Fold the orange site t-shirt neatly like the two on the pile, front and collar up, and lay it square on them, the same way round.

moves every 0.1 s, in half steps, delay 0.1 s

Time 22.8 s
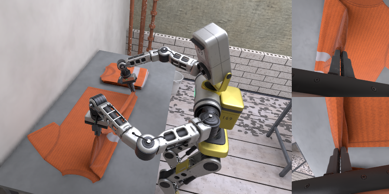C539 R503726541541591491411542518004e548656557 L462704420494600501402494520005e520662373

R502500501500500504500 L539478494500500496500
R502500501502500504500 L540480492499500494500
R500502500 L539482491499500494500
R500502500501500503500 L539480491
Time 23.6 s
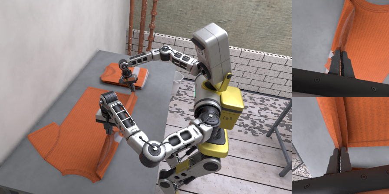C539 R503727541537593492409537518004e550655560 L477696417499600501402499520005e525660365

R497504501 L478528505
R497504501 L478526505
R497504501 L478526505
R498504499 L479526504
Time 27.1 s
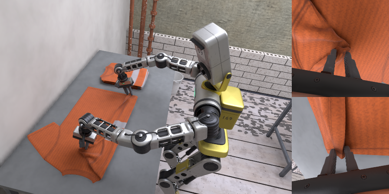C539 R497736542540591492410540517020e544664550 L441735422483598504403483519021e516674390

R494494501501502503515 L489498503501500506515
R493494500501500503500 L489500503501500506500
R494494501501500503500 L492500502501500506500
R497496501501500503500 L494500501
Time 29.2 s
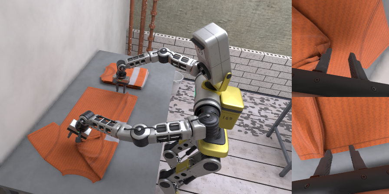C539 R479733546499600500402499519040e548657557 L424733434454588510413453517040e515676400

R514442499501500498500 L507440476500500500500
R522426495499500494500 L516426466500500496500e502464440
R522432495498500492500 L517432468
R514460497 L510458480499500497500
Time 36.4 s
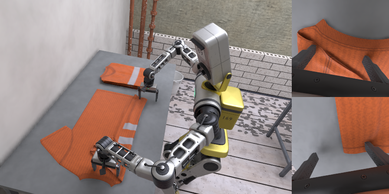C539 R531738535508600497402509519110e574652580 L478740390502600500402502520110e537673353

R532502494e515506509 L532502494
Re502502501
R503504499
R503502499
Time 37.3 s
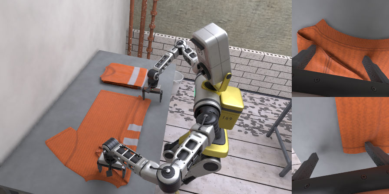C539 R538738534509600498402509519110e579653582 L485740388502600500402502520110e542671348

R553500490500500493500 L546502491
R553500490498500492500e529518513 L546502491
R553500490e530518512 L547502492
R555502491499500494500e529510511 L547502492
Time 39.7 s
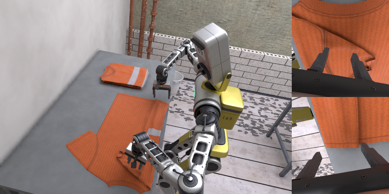C539 R553727531515599497403515519092e589653586 L511731397493600506410491543052e558665337

R436494512500500507494 L496494561508532514480
R437494511 L496494561509532512500
R436494512501500506494 L496498556507530511500
R436496512501500506500e467490485 L497522536505518508500
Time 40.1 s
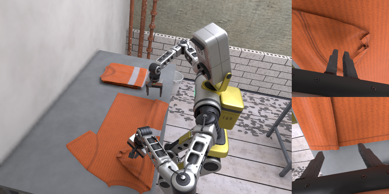C539 R538726534511599497402511519080e582652584 L510730412484598515427478565013e553668340

R437496511501500506494 L501546514
R437494511501500506500 L502544501
R436494512500500507494 L501524498500500500500
R438496513500500507500 L498512499
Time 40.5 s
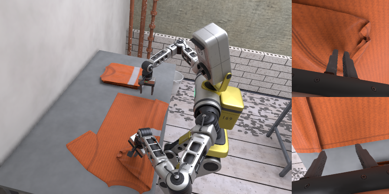C539 R524725537507600498402508519068e575651580 L510737417483597518433475570013e550671342

R436496512501500506494 L500510500498500499510
R437494511501500506500 L496508502494500494500e481502512
R436494512501500506494 L494504506490500489519
R436496512501500506500 L490502508490500489500
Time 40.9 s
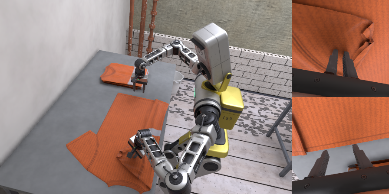C539 R512724539504600499402504519056e569651577 L510739417483597517433476570013e549672343

R439496512501500506500 L492502509491500492529
R453500508 L492500509493500493500
R464506506501500503496 L493502507494500494511
R471510506 L492502509496500495500
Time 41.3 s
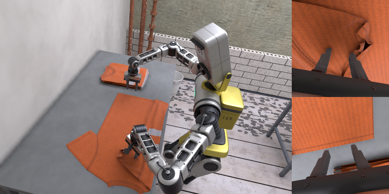C539 R499723542500600499402501519050e562652572 L508739419490599511432485572042e542674348

R471510506e478502482 L493502507495500497509
R471510506 L490502508497500498500
R471510506500500500496 L491502506498500499510
R474512505 L493502507498500499500
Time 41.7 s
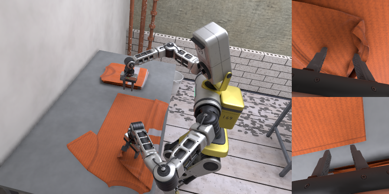C539 R492725543500600499402500519046e558653568 L506739420494600507431491572061e539674351

R474510505 L492502509498500499510
R472510504 L490502508
R471510506502500501496 L492502509498500499509
R471510506 L492500509
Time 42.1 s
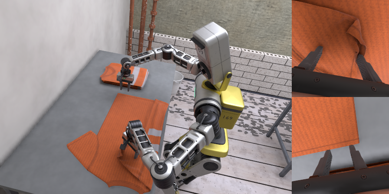C539 R486727544500600499402500519042e553655564 L505739422495600505431493572081e537675354

R472510507 L492502509501500498510
R472510507 L490500508501500498500
R474508505 L493500507
R483506501 L495502504
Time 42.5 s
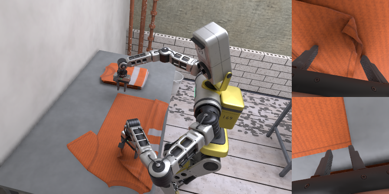C539 R481729545500600500402500519038e549658559 L503739424496600504431494572100e534676356

R494502501499500502497
R500500500499500502497
L499500502
R498500499
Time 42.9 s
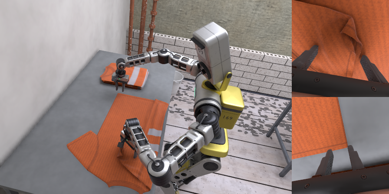C539 R478730546499600499402500519035e548659557 L503739424496600504431495572100e534676357

hold
hold
hold
L500478500
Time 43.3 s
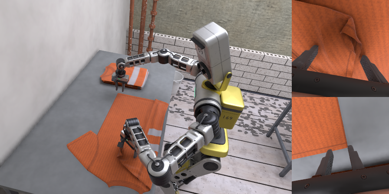C539 R478730546499600499402499519035e548659557 L503739425496600504431494572100e534676357

L499456497499498502485
L500464493502488504500
L500486488503476507484
L499498486505470508500
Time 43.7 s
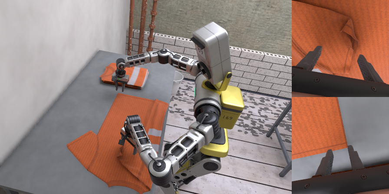C539 R478730546499600499402499519035e548659557 L503732424494600505427492568073e534674355

L499500486505468508486
L499498483505468508500
L498498485504468509485
L498498485504468509500
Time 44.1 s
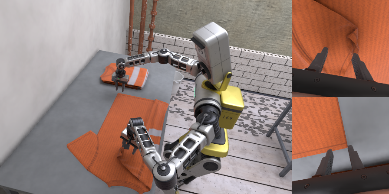C539 R478730546499600499402499519035e548659557 L502732420487599506414486549044e538673352

L501498484505470508486
L501498484505470508500
L501498484503470507485
L499498483503468507500
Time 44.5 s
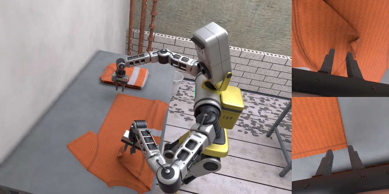C539 R478730546499600499402499519035e548659557 L502732417480598505406479527015e542673348

L498502485502470508500
L499520490501482506500
L502538497
L500538500
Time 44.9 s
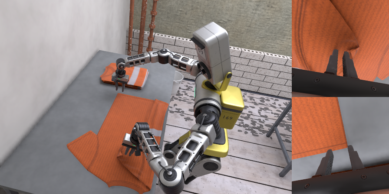C539 R478730546499600499402499519035e548659557 L502734414475597503404475511013e544673347

L500526500501500498511
L494512501500500493500
L490504501498500485512
L486504501497500482500
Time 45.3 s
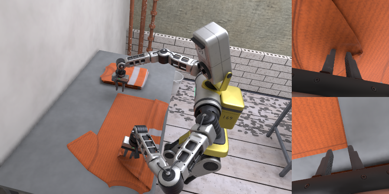C539 R478730546499600499402499519035e548659557 L501738414478598503403478510034e544675348

L487504502499500486511
L487502502499500490500
L489502503500502493511
L487502502499502494500
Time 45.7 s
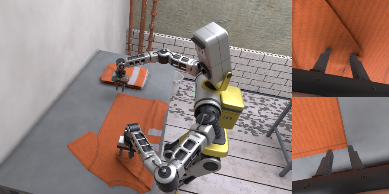C539 R478730546499600500402499519035e548659557 L498739415488599502401488511056e540676351

L487502502499500494511
L486502501
L486502501499500497511
L487502502499500497500
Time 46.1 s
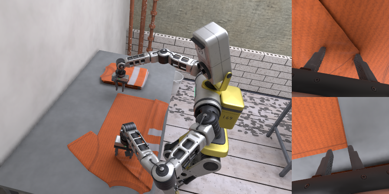C539 R478730546499600499402499519035e548659557 L496739415491600501401491511078e538676353

L487502502499500497511
L486500501
L486502501501500498511
L487502502
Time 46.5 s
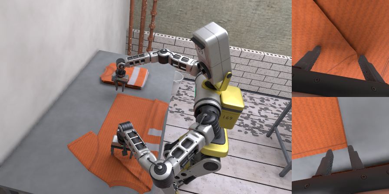C539 R478730546499600499402499519035e548659557 L493739415494600501401494511100e536676355

L487498502
L485484502e491490504
L482468503e488484504
L482460503
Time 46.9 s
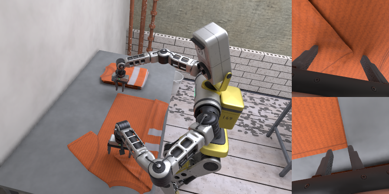C539 R478730546499600500402499519035e548659557 L490737416494600501401494511101e535676356

L481460505500498500495
L472476507503488502500
L460492511509478505491
L454500509510472506500
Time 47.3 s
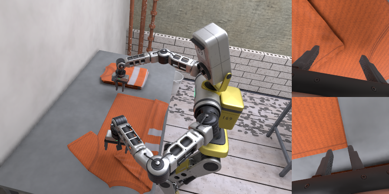C539 R478730546499600499402499519035e548659557 L485730417493600502400493505090e532674357

L454502509510470506495
L455502512510470506500
L455500512510470506495
L453500511510470506500
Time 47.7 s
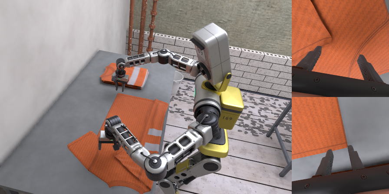C539 R478730546499600500402499519035e548660557 L475730419488599508402489482080e530675360

L454500509510470506495
L454500509510472506500
L454500509509472505496
L454500509510470506500
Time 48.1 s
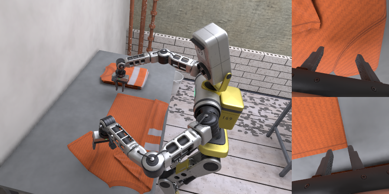C539 R478730546499600500402499519035e548660557 L465730421482598512409488461071e528677364

L454498509509470508495
L454500509509470508500
L453500511510470506495e486498522
L454500509510470506500
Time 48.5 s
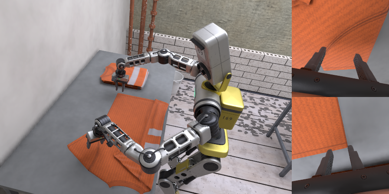C539 R478730546499600500402499519035e548660557 L456730424475596514421488441061e525678369

L454498509510472506495
L455500508510472506500
L454500509510470506495
L454500509510470506500
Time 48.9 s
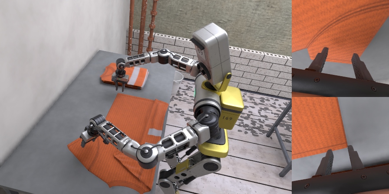C539 R478730546499600500402499519035e548660557 L447730426468594515434490426056e522678374

L453498508510470506495
L454498507507470507500
L454500509509470508495
L454500509510470506500
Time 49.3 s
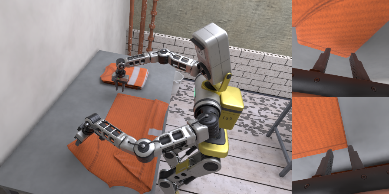C539 R478730546499600500402499519035e548660557 L436730428460591513455493411041e520679382

L454500507510472506495
L454498507510472506500
L458500507507472507500
L474498505504482505500
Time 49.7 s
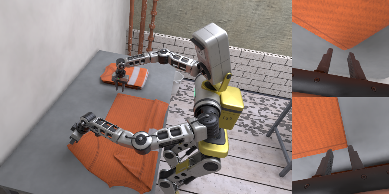C539 R478730546499600500402499519035e548660557 L427730429455589512472499404036e517678391

hold
hold
hold
hold
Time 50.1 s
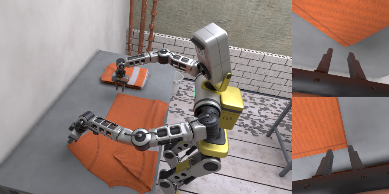C539 R478730546499600499402499519035e548660557 L424730430452587510480500402036e516678395

hold
hold
L502502501
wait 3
R503516499 L498512499
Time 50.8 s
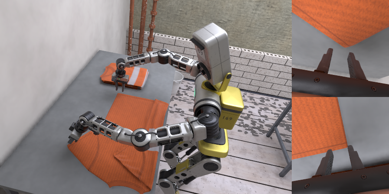C539 R478730546499600499402499519035e548660557 L424730430452587510480500402036e516678395

R506530499 L497526498
R506538499 L497534501
R504536500 L497532501
R503528499 L497524501
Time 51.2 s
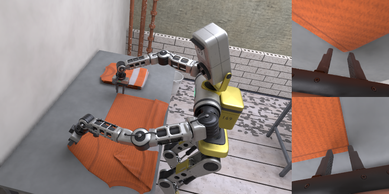C539 R479735546499600499402500519035e548662557 L423735430452587510480500402036e516680397

R502516501 L498516499
R500512500 L500510500
R500510500 L500510500
R500506500
